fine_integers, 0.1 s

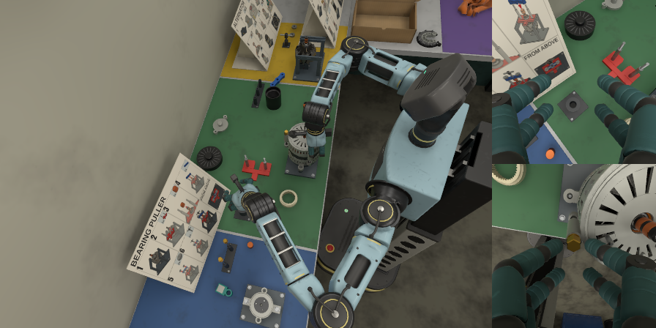R 333 2 178, -8 -4 -100, 45 -89 0, 22, tips 19 -19 131, 19 19 131, -19 18 130, -19 -18 131. L 494 299 236, 61 -28 -74, -42 -91 0, 47, tips 19 32 131, 19 -32 131, -19 -32 131, -19 32 131. Base. Camera 168 585 1198, 32 -36 -88, -87 -48 -12
33343,245,17838,30363,7195,-1310,2156,1851,-1880,13053,1857,1895,13096,-1857,1814,13048,-1857,-1845,13075,49390,29892,23564,27278,-6045,10499,4724,1873,3188,13131,1857,-3156,13108,-1857,-3196,13113,-1857,3219,13098,0,0,0

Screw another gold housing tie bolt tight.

34047,-550,17695,26657,15754,-1178,1331,1851,-1480,13053,1857,1396,13096,-1857,1514,13049,-1857,-1445,13075,49393,29908,23559,27282,-6048,10500,4724,1873,3164,13162,1857,-3175,13125,-1857,-3226,13142,-1857,3249,13127,3,0,0
